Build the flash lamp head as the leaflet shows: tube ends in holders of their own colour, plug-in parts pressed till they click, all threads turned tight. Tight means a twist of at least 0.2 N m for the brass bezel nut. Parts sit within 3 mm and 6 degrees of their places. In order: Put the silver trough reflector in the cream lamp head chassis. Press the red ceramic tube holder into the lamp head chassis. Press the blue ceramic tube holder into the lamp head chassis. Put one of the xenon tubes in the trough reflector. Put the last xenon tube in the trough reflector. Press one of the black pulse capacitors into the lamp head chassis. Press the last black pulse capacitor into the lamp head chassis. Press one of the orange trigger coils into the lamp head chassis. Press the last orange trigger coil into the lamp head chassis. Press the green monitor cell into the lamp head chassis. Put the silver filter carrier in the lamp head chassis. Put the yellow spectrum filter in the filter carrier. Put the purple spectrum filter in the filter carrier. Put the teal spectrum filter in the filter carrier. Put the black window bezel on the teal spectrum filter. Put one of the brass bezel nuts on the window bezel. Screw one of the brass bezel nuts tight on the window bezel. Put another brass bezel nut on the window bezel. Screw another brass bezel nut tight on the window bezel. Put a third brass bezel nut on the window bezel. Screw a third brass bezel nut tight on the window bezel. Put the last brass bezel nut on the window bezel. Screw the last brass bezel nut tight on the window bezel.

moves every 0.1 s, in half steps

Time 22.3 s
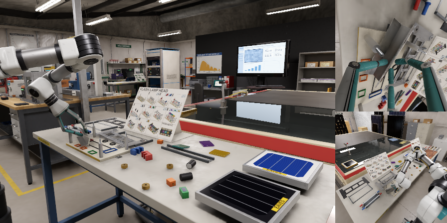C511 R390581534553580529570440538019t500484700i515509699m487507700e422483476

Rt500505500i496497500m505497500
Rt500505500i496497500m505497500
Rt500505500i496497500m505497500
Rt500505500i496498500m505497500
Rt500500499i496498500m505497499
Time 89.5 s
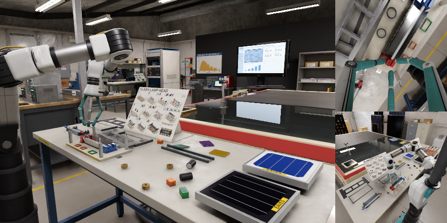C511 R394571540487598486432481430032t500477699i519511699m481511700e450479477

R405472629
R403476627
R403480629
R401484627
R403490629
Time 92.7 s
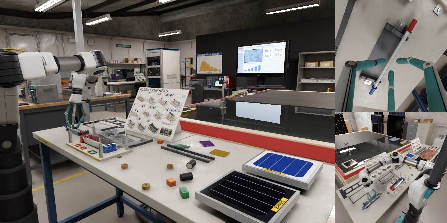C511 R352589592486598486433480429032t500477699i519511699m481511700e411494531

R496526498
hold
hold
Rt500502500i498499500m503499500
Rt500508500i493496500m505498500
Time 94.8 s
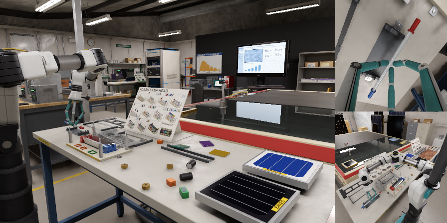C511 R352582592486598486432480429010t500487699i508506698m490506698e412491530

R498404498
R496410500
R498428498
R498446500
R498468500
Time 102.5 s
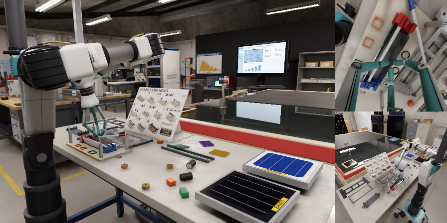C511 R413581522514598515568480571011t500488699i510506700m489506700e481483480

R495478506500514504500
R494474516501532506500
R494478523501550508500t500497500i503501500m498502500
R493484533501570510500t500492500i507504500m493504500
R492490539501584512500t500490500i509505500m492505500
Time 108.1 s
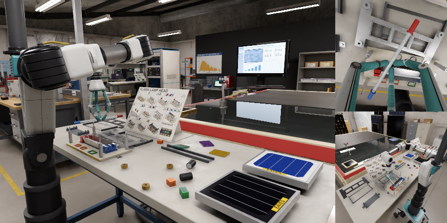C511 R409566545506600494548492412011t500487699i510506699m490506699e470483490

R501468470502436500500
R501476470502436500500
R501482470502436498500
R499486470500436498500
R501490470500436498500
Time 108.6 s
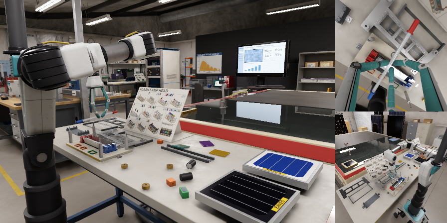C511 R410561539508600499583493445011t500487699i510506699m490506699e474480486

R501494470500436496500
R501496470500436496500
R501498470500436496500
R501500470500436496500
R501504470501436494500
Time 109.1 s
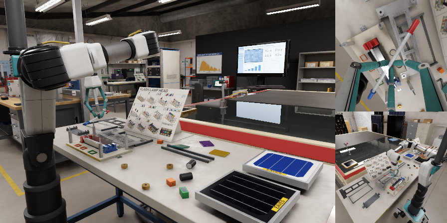C511 R410561534509599504599491486011t500487699i510506699m490506699e477480483

R499508470501436494500
R499510470499438492500
R499512472499436492500
R501516472499436492500
R501520472499436492500e513500487
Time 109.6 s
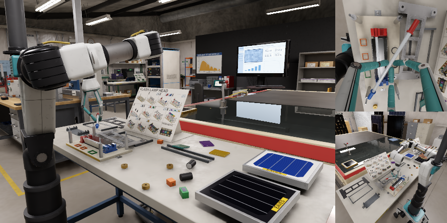C511 R411563528512599509594486530011t500487699i510506699m490506699e480481481

R501526470499438492500
R501534470497438490500
R499544472497440490500
R498558478497448490500
R500568482499460492500
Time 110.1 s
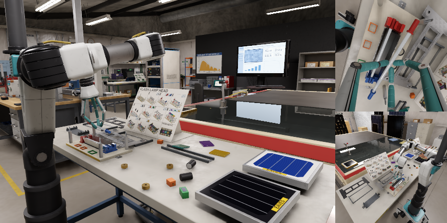C511 R412572523514598513574481565011t500487699i510506699m490506699e482482479

R497566488498474496500i497498499m503497499
R497556494
R496534498
hold
hold
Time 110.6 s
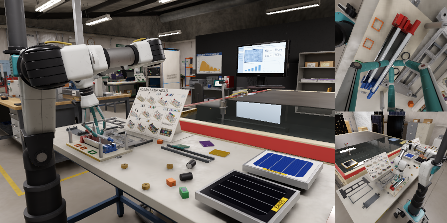C511 R412581522514598514568481571011t500487699i509507699m491507699e482488481

R498500500
hold
Ri498496499
R498504502
R498512502500498498500
R498518504
R496522504
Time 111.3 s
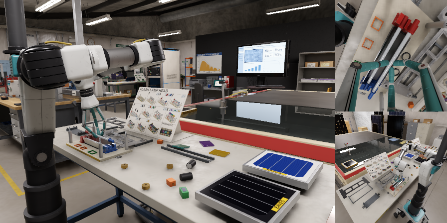C511 R412582522514598514567480571011t500487699i509507699m491507699e482488481

R496520502500498500500
R496516502
R498512500
R498512500
R498510500
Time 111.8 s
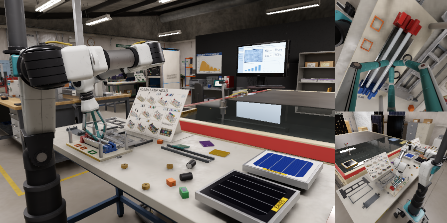C511 R412586522514598514567480572011t500487699i509507699m491506699e481490482

hold
hold
hold
Rt500502499i499498499m501498499
R496500500t500499500i500499500m500500501
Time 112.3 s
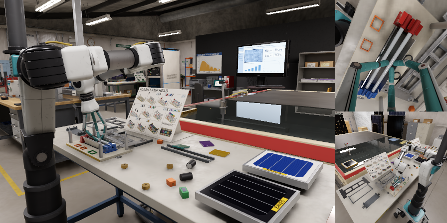C511 R412587522514598514567480572011t500488699i509507699m491507699e482491482

R494498499i501500500m499501500
R494496497t500498500i502501500m498501500
R494494497
R496492500
R496492500t500498500i501500500
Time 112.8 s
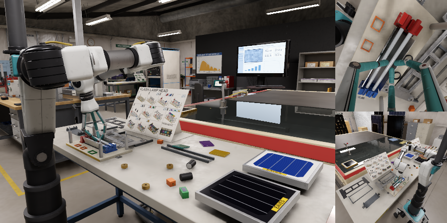C511 R412586522514598514567480572014t500486699i511508699m489508699e481491482

hold
Ri501500500m498500500
Rt500500501i502500501
hold
hold
R498480498
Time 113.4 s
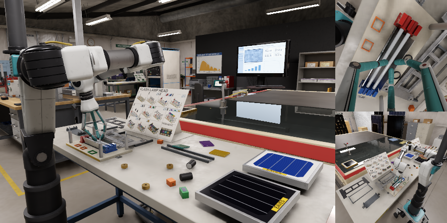C511 R411586522514598514567480572018t500485700i513508700m487508699e481490482

R501460494500504500500t500497500i502501500m497501501
R514438481499512506500t500491500i507504500m492504501
R533430467499526512500t500488500i511506500m489506501
R564432446496544520500m491505500
R591442429495560526500t500495500
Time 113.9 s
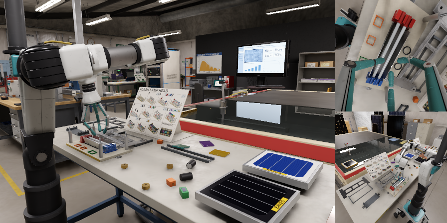C511 R416575518510599512575484564040t500473700i523514700m477513700e488486473

R611454415491572529500
R622466408489578531500
R624476404485580531500
R626484404483582530500e565530287
R626490406479582528500e543528293
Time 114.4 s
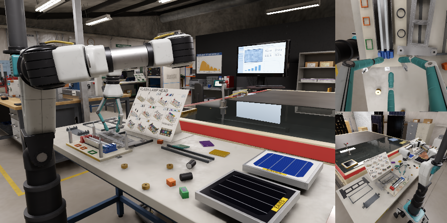C511 R439568499493600504598506517044t500472700i524514700m476514700e508490436

R626494406477582528500
R626496406473580526500
R626500406469580525500
R628500406466580523500
R628502406464580521500
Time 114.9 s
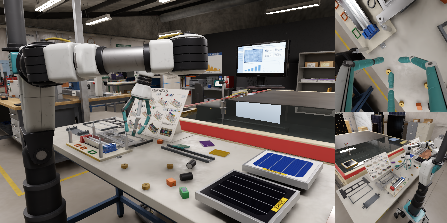C511 R464568480474596495589522460044t500472700i524514700m475514700e510496400

R626506406460578520500
R626508406458576518500
R626510406454574518500e482506434
R626512406452574515500e485504450
R624514404448572515500e493504473
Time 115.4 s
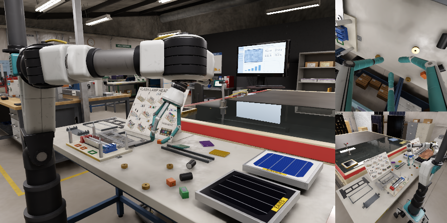C511 R489569461456589487552513416044t500472700i524514700m475514700e507498383

R624516404446570513500
R620524403442568512500
R616528407443564510500
R599534415447556509500
R578540427455544506500
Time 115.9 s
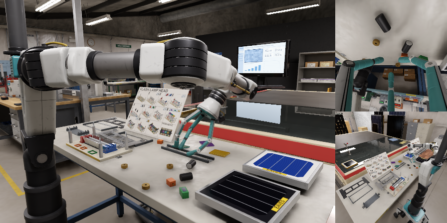C511 R513574442440577480508481402044t500472700i524514700m475514700e507501383

R545544448468530503500
R517542468480516500500
R500530484
R494516495496502498500
hold
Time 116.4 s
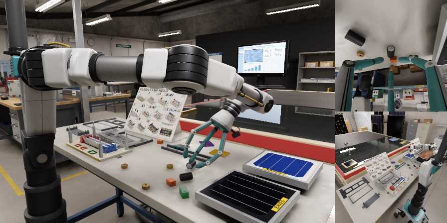C511 R518581435436573477495466406044t500472700i524514700m475514700e508504386

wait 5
R496496502
hold
hold
R496502500
R492512499
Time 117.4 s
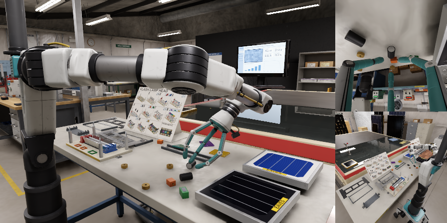C511 R518581435436573477495466406044t500472700i524514700m475514700e508504385

R488526497500502500500
R484536496e502510504
R482544494e500512502
R482544494500502500500e500514502
R482540494
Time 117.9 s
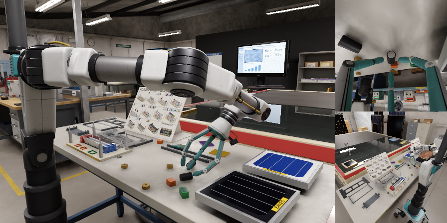C511 R516589434436573477494466406044t500472700i524514700m475514700e507506385

R486528497
R490516499
hold
hold
Rt500503500i497498500m503499500
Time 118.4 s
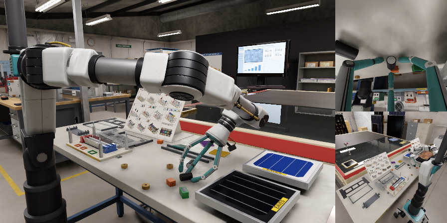C511 R514593434435573478494466406044t500472700i524514700m475514700e507508385

Rt500509500i492495500m508496500
Rt500503499i496498499m504498499
Rt500505498i494496498m506496498
Rt500504500i497498500m503498500
Rt500503500i497498500m503498500
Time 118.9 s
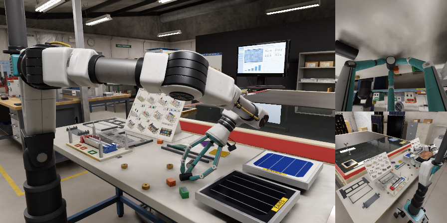C511 R514593434436573478494466406028t500479699i517510699m483510698e507508385

Rt500502500i496498499m503498500
Rt500504499i494496498m504498499
hold
Ri496496499
Ri497495499
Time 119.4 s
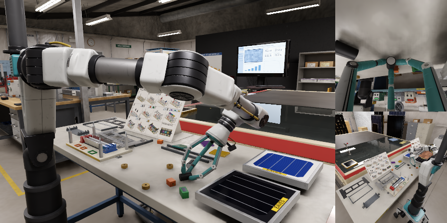C511 R514593434436573478494466406023t500480699i515511699m486508698e507508385

hold
hold
R494494499495504489500
R490490499490508479500
R484484498484514462500
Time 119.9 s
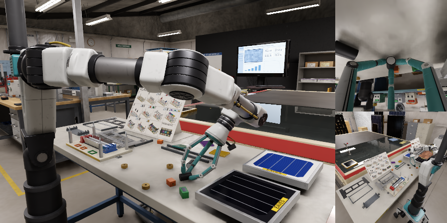C511 R514592434438575477491464407023t500480699i516510699m486508698e507506383

R478478498479520448500
R472476497478526436500
R468476499477532427500
R464480498481536424500
R464482498484538422500
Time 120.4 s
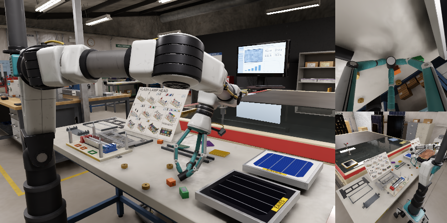C511 R512590433470592473459462417023t500480699i516510699m487508698e502499372

R462486498488538420500
R462490498492538421500
R460496498496538421500
R462500496500538422500e507488513
R464504496502536424500t500505499i498494499e515494530
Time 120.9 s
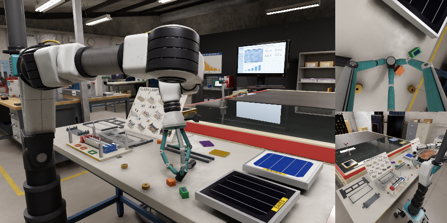C511 R508589432511595470428487432023t500480699i516510699m487508698e501496368

R466504499505532430500e522500544
R472506499508526444500e520506540
R478504500508518459500e515508536
R486504501505512474500e512506523
R488502503e507510513
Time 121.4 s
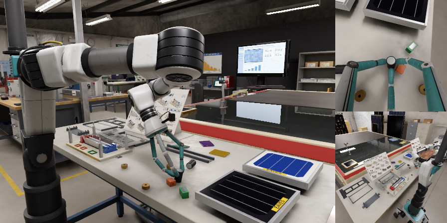C511 R505590431543585469418522447023t500481699i517510699m487508698e505497377

Re501508506
R490500503t500504499i496495499
R491500505
R491500505t500503499i497496499
Rt500501500i499499499
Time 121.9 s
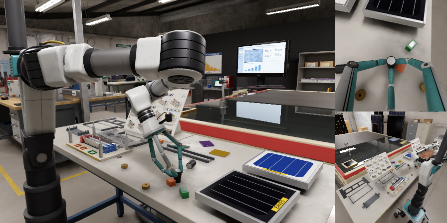C511 R504590431545584468418525449023t500480699i517510700m487507698e506498379

Rt500499500i501500500m499500500
Rt500498500i501500500m499501500
Rt500498500i502501500m498501500
Rt500498500i502501500m497502500
Rt500497500i503501500m497502500
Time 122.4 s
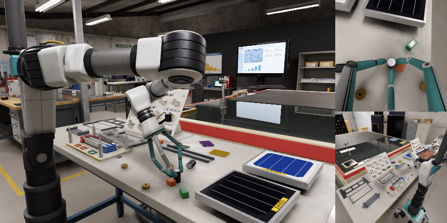C511 R503590432545584468418525449028t500478699i519511700m486509698e506498380

Rt500498500i502501500m495503501
R496498502m496502501
Rm496502501
Rt500498500i502501500m496502501
R498496498504500504500t500496500i503502500m495503500
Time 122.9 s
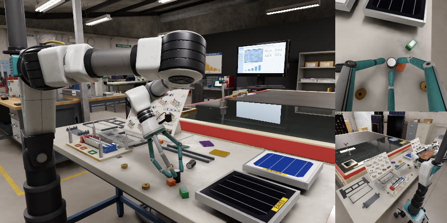C511 R503591432545584468418525449035t500476699i521512700m480512699e506498380

R500496496509500513500i503502500m496502500
R505492494518500524500
R509492491525502533500
R513490489530502541500
R515490489534502546500
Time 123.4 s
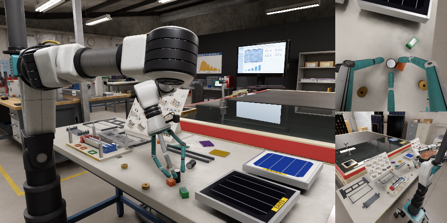C511 R504590431530593478414516452043t500472699i524514700m476514699e498498364

R515490489536500546500
R515492491534500542500
R513494491527500535500
R509494495520502526500
hold
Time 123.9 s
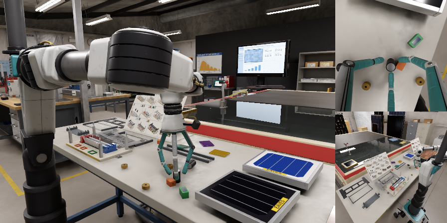C511 R505590430504600496411502454043t500472699i524514700m476514699e486501347

R500496500
hold
hold
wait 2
R496500502
R496500502502500500500
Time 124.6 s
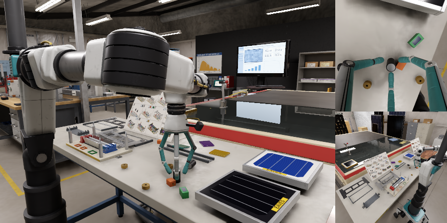C511 R505590430500600499411500455043t500472699i524514700m476514699e485501346

Rt500503500i497498500m502499500
Rt500508500i492495500m507496500
Rt500512500i489494500m510494500
Rt500502500i497498499m503499500
Rt500507498i490494497m509495497
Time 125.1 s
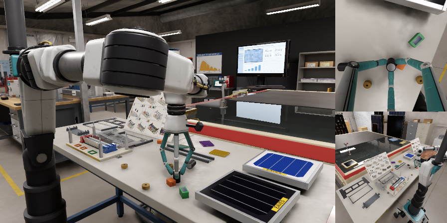C511 R505590431499600500411500454026t500480699i516509699m483510699e485501346

Rt500503500i498499500m503498500
Rt500506498i493496498m507496498
Rt500511497i486492495m513492496
Rt500516494i479488491m521488491
hold
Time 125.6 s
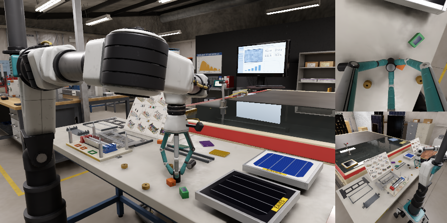C511 R505590431499600500411500454019t500484698i513508699m486509699e485501346

Ri481489492
Rm519488492
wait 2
R496478502
R492458503500498500500
R475436512500494498500
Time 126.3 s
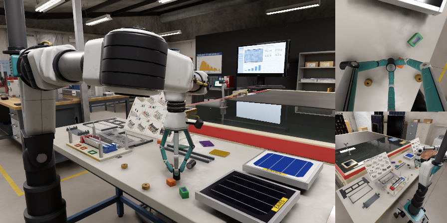C511 R505588431499600500411500454019t500484698i513508699m486509699e484501345

R453426524500490500500
R424426541498484500500
R398436556498478500500e533476535
R380448571498474500500
R373460582500472500500
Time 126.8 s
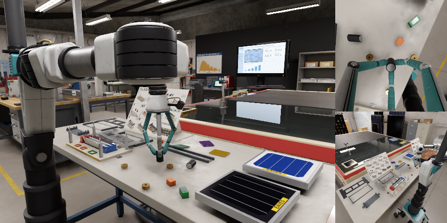C511 R491575438500600500417500445019t500484698i513508699m486509699e489498351

R371470588500472502500
R374478594500470502500e574450628
R378482600500470502500e575448652
R381486605500468502500e567448673
R386488611500468502500t500513496i480489492m519487492e556458690
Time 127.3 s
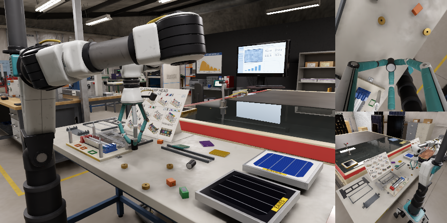C511 R466570457500600499430500429019t500484698i513508699m486509699e505488379

R390494616500468502500e541466699
R397496622500470502500e522474703
R403500627500470502500e507480696
R411502632500468502500
R416506634502468502500
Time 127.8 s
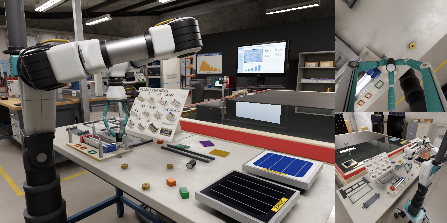C511 R445570484500600498449498414019t500484698i512508699m486508699e509482423

R424508639502468502500
R432512642502470502500m520488492
R437516645502470502500e452520640
R446522643502472502500e449524626
R455532628502474502500e451526606
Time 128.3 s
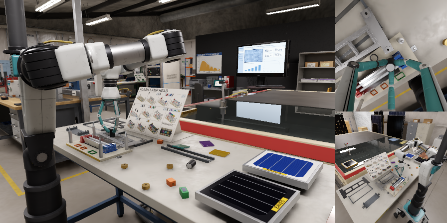C511 R432574512499600497468497405019t500483699i512507699m486509699e500484455

R465540607502480500500e459534584
R477546574502486500500e470534557
R486544543
R494532520502496500500
hold
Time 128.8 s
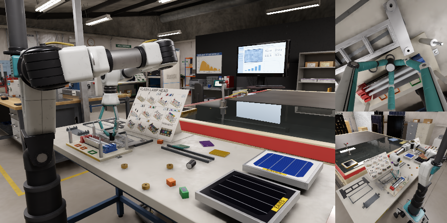C511 R428581524498600497475497403019t500483699i512507699m486509699e493490468

Ri482490492m520486491
hold
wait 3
R498506500502500498500
R498514498
R498518498
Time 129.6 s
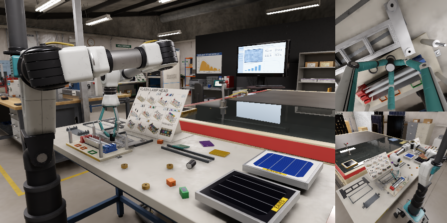C511 R428583525499600499476498403019t500483699i511507698m486509699e494491467

R498518500502500500500
R498516500
R498514500
hold
R496504502
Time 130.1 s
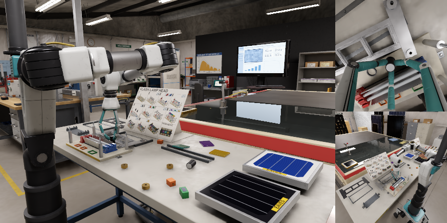C511 R429586524499600500476499403019t500483699i511507698m486509699e494493467

hold
Rm519486491
hold
hold
R498504500
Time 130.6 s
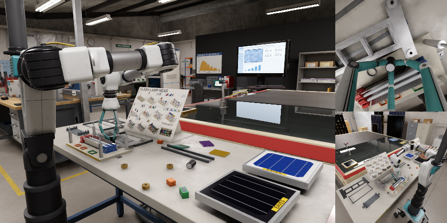C511 R428587524499600500476499403019t500483699i511507698m485509699e494493467

R498510500
R498516500
R498520500
R498520500t499514496i484490493m519486492
hold
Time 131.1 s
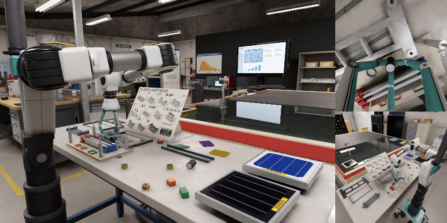C511 R428588524498600500476500403018t500483698i511507698m486508698e494494467

R498508502t500515495i483490493m519489493
R498500502
R498494502
R496490500
R496490500
hold
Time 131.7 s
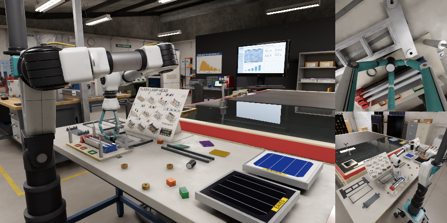C511 R429587524498600500476499403019t500483698i512507698m486509698e494494467

hold
Rt500511497i487492495m515490495
Rt500504499i495497499m505497499
Rt500499500i501500500m499500500
Rt500499500i501501500m499501500
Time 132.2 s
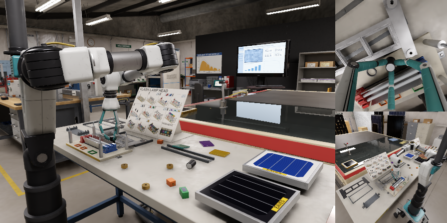C511 R428587524498600500476499403020t500483699i512508699m485510699e494493467

Rt500498499i501501499m498501499
Rt500498499i501501499
Rt500498500i502501500m498501500
hold
Rt500499501i504502501
Rt500498501i504502501m498500501
